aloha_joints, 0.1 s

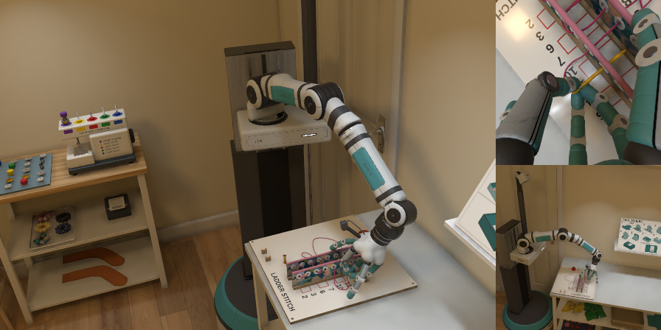R joints -24 73 56 -25 74 -59, 659 151 47, -14 -51 -85, -13 86 -50, 4, tips 0 -10 145, 89 -29 145, 6 7 146, -7 8 146, -89 -29 145. Torso joints 738. Base. Camera 1838 -166 1095, -88 4 -48, 9 99 -9
[-0.416, 1.266, 0.974, -0.445, 1.300, -1.035, 0.02, 0.000, -0.010, 0.145, 0.089, -0.029, 0.145, 0.006, 0.007, 0.146, -0.007, 0.008, 0.146, -0.089, -0.029, 0.145, 0.738, 0.000, 0.000, 0.000]

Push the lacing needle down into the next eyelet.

[-0.418, 1.228, 1.053, -0.443, 1.269, -1.021, 0.00, 0.000, -0.003, 0.141, 0.090, -0.029, 0.145, 0.001, 0.002, 0.142, -0.002, 0.003, 0.142, -0.089, -0.029, 0.144, 0.738, 0.000, 0.000, 0.000]
